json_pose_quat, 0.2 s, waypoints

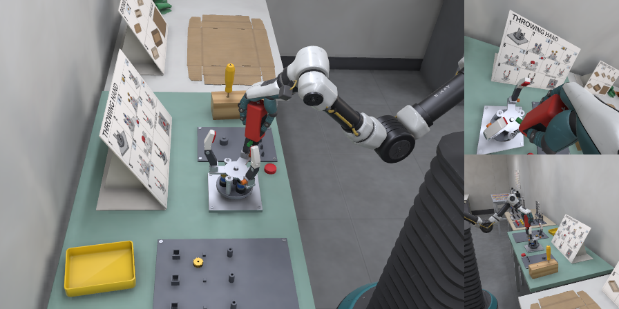R 586 -267 260, 5 1 -100, 76 -65 3, 35, tips 20 22 124, 20 73 126, 4 72 125, -12 68 121, -27 68 109. Base. Camera 916 667 1013, -21 -72 -66, -97 23 6
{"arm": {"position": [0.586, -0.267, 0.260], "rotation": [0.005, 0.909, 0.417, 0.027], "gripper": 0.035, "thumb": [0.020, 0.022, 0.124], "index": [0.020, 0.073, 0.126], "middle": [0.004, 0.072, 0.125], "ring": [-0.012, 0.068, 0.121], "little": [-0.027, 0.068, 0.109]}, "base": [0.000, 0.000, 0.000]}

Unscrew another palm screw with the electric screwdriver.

{"arm": {"position": [0.584, -0.266, 0.243], "rotation": [0.000, 0.908, 0.419, 0.018], "gripper": 0.020, "thumb": [0.019, 0.062, 0.107], "index": [0.020, 0.048, 0.118], "middle": [0.005, 0.060, 0.121], "ring": [-0.012, 0.063, 0.120]}}
